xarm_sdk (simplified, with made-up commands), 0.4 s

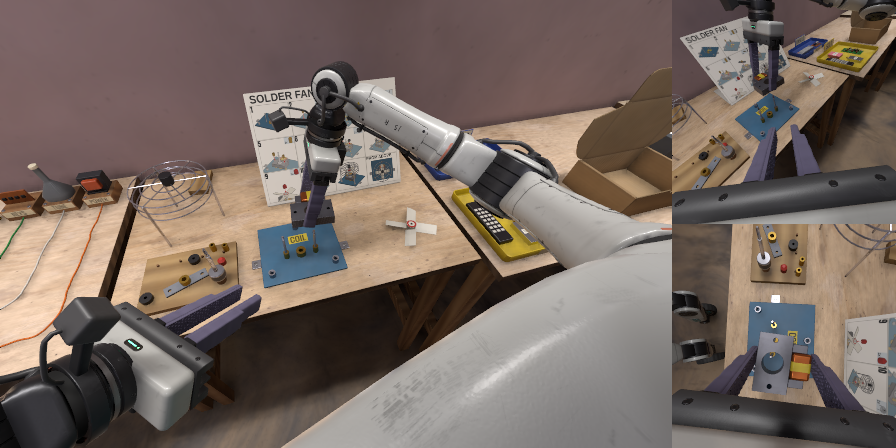R 549 -204 139, 8 23 -97, 94 -35 -1, 86. L 365 -15 198, 44 -69 -58, -84 -54 0, 24. Base. Head -30 48. Camera 139 -40 566, 58 -33 -74, -50 -87 0
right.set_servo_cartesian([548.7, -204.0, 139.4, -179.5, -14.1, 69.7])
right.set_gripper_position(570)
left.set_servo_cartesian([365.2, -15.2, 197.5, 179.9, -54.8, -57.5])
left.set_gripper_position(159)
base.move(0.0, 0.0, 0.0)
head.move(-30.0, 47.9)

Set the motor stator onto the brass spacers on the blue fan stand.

right.set_servo_cartesian([549.7, -185.5, 123.4, -180.0, -14.0, 75.3])
right.set_gripper_position(458)
left.set_servo_cartesian([364.8, -15.1, 197.8, 179.9, -54.9, -57.5])
base.move(0.1, 0.1, 0.0)
